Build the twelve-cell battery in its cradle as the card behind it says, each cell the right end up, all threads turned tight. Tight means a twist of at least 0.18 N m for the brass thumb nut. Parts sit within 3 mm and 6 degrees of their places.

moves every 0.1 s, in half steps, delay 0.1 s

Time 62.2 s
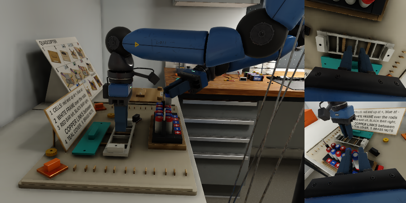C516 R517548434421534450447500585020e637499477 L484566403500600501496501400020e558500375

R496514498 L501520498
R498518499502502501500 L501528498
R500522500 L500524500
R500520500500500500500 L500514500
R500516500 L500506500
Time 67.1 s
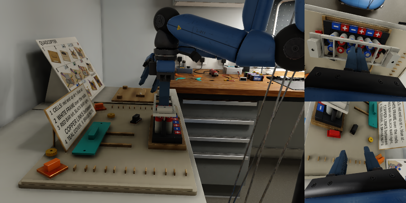C516 R500553470467569435419444483045e591508473 L513554418500600500497500400004e578506373

L500512500
L500506500
hold
hold
hold
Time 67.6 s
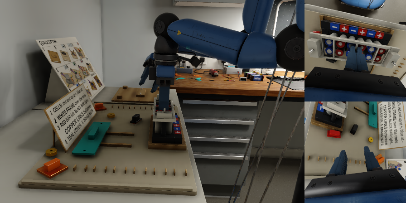C516 R500553470467569435419444483045e591508473 L513557418500600500497500400004e578506373

L500500500
hold
hold
hold
L500500500500500500510
L500500500500500500509
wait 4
R501500498503498499500 L500496500
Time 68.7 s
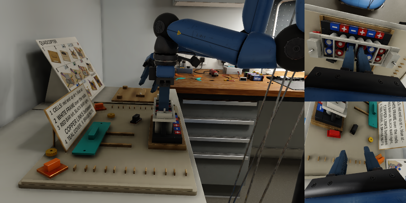C516 R500553470467569435419444483045e591508473 L513557418500600500497500400013e578506373

R499502493506494497500 L501486498
R495506484512486495500 L496474491
R492512473522478493500 L487458477502506501500
R489518460532470492500 L474452459504512500500
R486524450540462489500 L459466436506518501500
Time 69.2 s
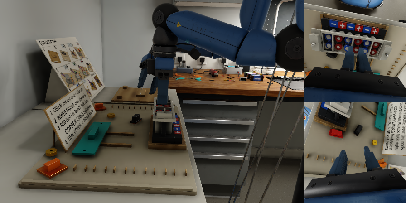C516 R499555465478578442420451465045e588508473 L511549415499600501494501400013e578506372

R483526441543458491500 L447482413504522505532
R482526436544458494500 L435494396503524506500
R483526439544458498500 L429498386505524507500
R483526441543458500500 L429500383505526507500
R485524447539462503500 L429502381502526510500
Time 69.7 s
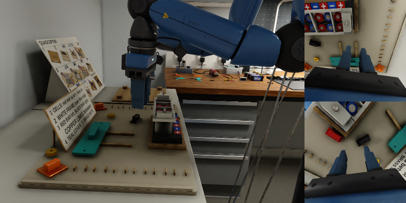C516 R494563449500597475441480422045e575506469 L495546388496600507472506404031e574506367

R488518459534468504500 L429502383501524512500
R493512471525476504500 L432506389499524511500
R497506485514486503500 L439518402499522511500
R499502493508492502500 L451530422497520510500
L466532445497514510500
